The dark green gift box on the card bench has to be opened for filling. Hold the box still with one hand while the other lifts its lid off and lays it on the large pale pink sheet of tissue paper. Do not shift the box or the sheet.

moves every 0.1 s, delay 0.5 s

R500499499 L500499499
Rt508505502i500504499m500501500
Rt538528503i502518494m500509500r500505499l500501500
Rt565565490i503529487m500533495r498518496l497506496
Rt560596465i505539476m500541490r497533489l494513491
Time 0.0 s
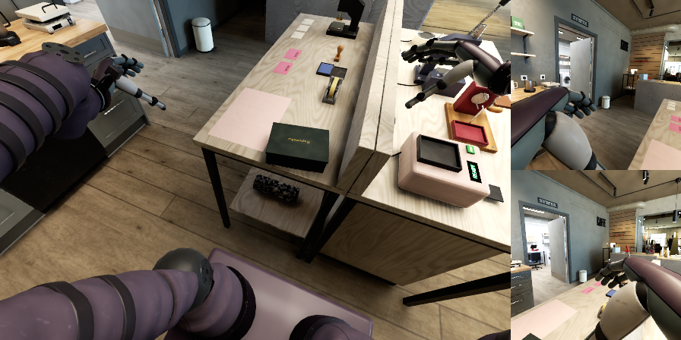C553 R592572374434565539510456589114t515476637i521609641m504609641r487610636l472611618e585536249 L430580379542565563554538425115t515524637i521391641m504391641r487390636l472389618e446536240

Rt515605447i503525483m500544478r496537484l489521483
Rt481576457i502513490m500526483r497526484l490521481
Ri501507492m500514488r498513489
Rt489513491i501505494m500505495r498508492
Rt492506497i501505494r499505495 Lt504500500i500496499m500496500r500496500l499498499
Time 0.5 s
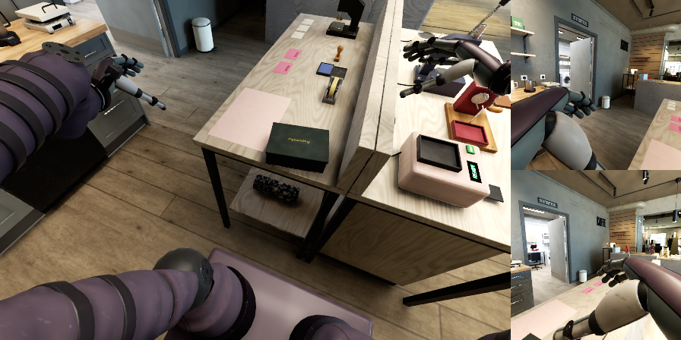C553 R592572374434565539510456589106t557505640i523628634m504624640r487618635l471611618e585536249 L430580379542565563554538425115t515524637i521391641m504391641r487390636l472389618e446536240

Rt494503500i501504495 Lt520491501i502483494m500485497r498485496l495494497
Rt495502500l499503497 Lt519487502i503483494m500483496r498483495l494495497
Lt513485501i503484493m500483495r498484494l496495497
Ri500503496l499502497 Lt506485501i502484492m500487496r499488495l498495497
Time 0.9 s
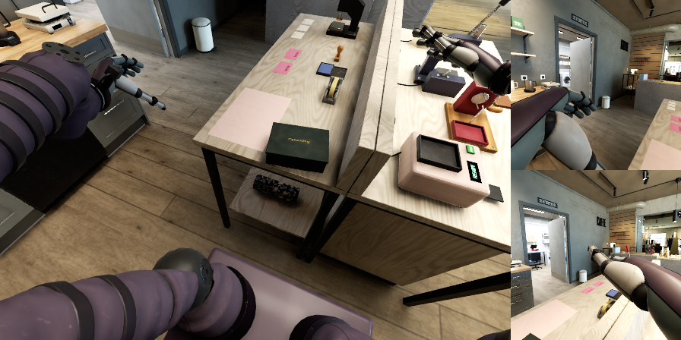C553 R592572374434565539510456589034t569613585i526656615m504668619r483656616l460633601e585536249 L430580379542565563554538425115t515524637i521391641m504391641r487390636l472389618e446536240

Ri500503496l499502498 Lt504486499i501485491m500490497r499491497l499495496
Rl500500499 Lt504490499i501485490m500492498r499493498l499495496
Lt505494499i502486489m500494499r499494498l499495496
Lt504496499i502487488m500495499r500494497
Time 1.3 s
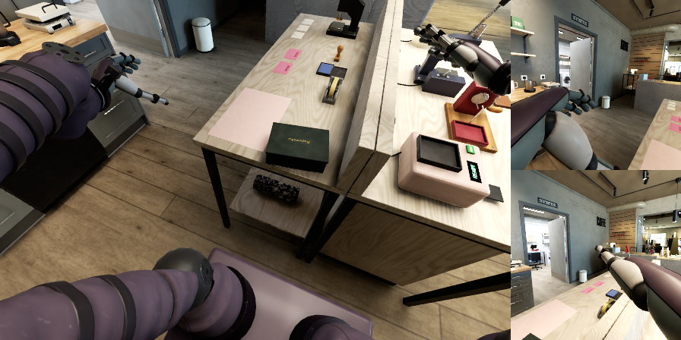C553 R592572374434565539510456589030t561618583i527657613m504670616r482661611l459634599e585536249 L430580379542565563554538425115t532516639i523376636m504377638r486376633l468385616e446536240

Lt503497499i501490490m500495499r500494497l499495496
Lt503498499i500493493m500495499r500495498l499495496
Li500497496m500495498l499495496
Lt503500499m500495498l499495496
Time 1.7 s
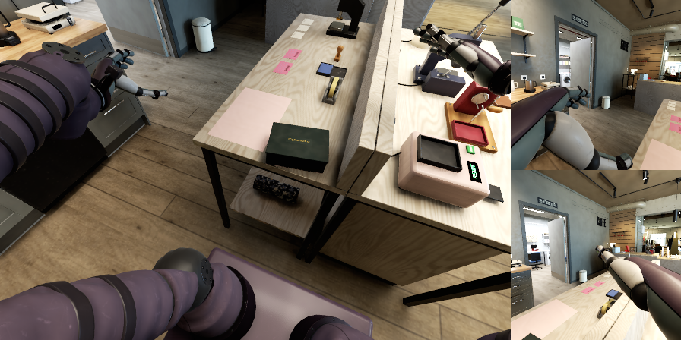C553 R592572374434565539510456589030t561619582i527657614m504670616r482661611l458637596e585536249 L430580379542565563554538425115t539499639i525357625m504362634r485362628l466382614e446536240

Lt503500499m500495498l499495496
Lt503500499m500495498l499495496
Lt503500499m500496498l500498498
Lt503500499m500496498l500499499
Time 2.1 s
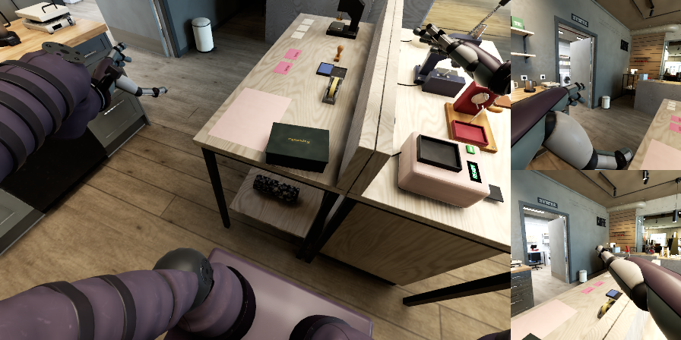C553 R592572374434565539510456589030t561619582i527656614m504670616r482661611l459636596e585536249 L430580379542565563554538425115t544494637i527341611m504355632r484354624l465379612e446536240

L499499498t503500499m500496498l500498498
Lt503501499m500496498
Lt504501499m500496498
Lt504500499
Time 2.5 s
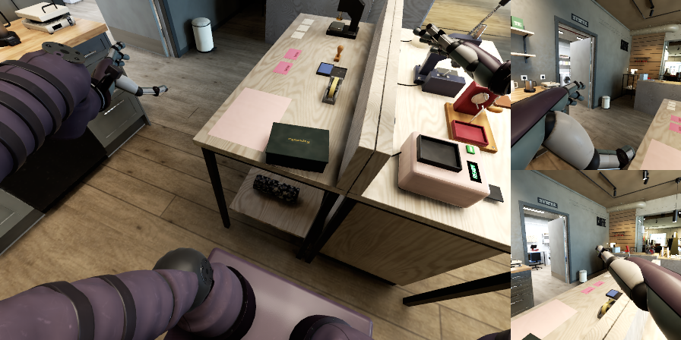C553 R592572374434565539510456589030t561619582i527656614m504670616r482661611l459636596e585536249 L430580379542565563554538425115t548494636i527341610m504347629r484353624l464373607e446536240

Lt504500499
Lt504500499
R498500499501500500500 L501500499t502503498
R491501500505499501500 L507504500499503500500t504504501
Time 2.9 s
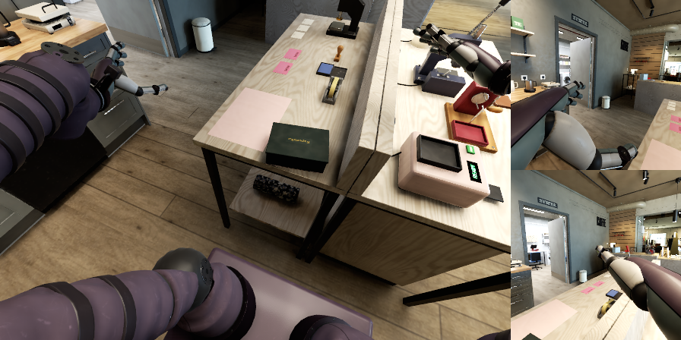C553 R592572374434565539510456589030t561619582i527656614m504670616r482661611l459636596e585536249 L430580379542565563554538425115t552494635i527341610m504342627r484353624l465373607e446536240

R482501501510498503500 L514508501497506501500t505504502
R472501501516498505500 L522513503496509502500t504504501
R465501501520499507500 L528516504495511502500t507504497
R461501499522502507500 L533517504495513503500t510503495
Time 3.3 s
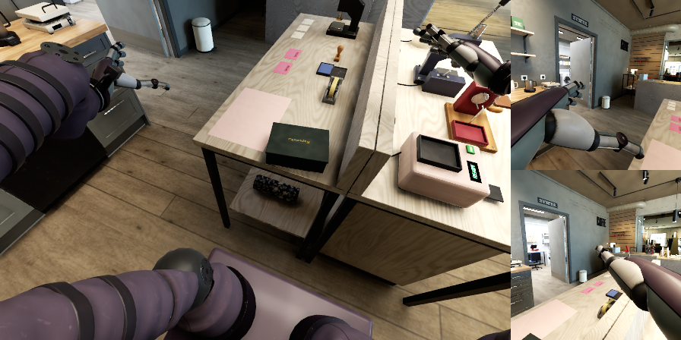C553 R592572374434565539510456589030t561619582i527656614m504670616r482661611l459636596e585536249 L430580379542565563554538425115t558497634i527341610m504340626r484353624l465373607e446536240

R459500498522504508500 L535516504496514503500t511503493
R460499497521508508500 L537514504497514503500t509503494
R461499496519511508500 L538514504498513503500t508503495
R462500495517514507500 L539513504498513504500t507503496
